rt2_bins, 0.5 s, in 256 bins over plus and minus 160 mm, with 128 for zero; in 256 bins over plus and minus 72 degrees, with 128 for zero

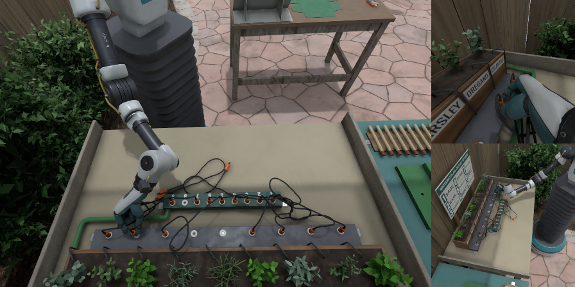R 501 -576 61, 51 -42 -75, -63 -78 1, 1, tips 16 37 125, 16 61 126, 7 44 64, -10 43 57, -22 41 52. Base. Camera 818 -522 758, -39 41 -83, 77 64 -4

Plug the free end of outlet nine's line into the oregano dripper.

0 128 128 125 128 128 128 255 128 131 126 128 125 126 128 128 128 128 128 127 128 128 128 128 128 128
